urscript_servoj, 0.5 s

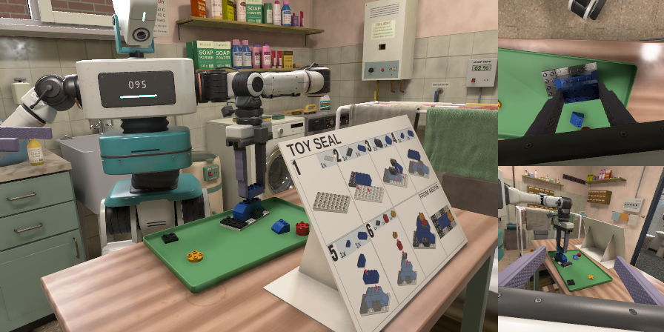R joints 17 48 4 103 -49 80 -60, 423 -192 258, 9 99 -7, 100 -9 0, 128. L joints 91 67 -90 126 -90 90 -82, 365 272 85, 1 0 -100, -63 78 -1, 62. Torso joints 332. Base. Camera 1170 96 358, -95 20 -25, 22 98 -4
servoj([0.3037, 0.8299, 0.0626, 1.7961, -0.8514, 1.4021, -1.0516]) # right
rq_move(0) # right
servoj([1.5962, 1.1679, -1.5750, 2.1959, -1.5645, 1.5741, -1.4346]) # left
rq_move(131) # left
set_torso([0.332])
set_base([0.000, 0.000, 0.0000])

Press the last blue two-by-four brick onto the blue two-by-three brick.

servoj([0.3032, 0.8306, 0.0627, 1.7973, -0.8521, 1.4010, -1.0509]) # right
servoj([1.5801, 1.1980, -1.5808, 2.2308, -1.5699, 1.5685, -1.4082]) # left
rq_move(151) # left
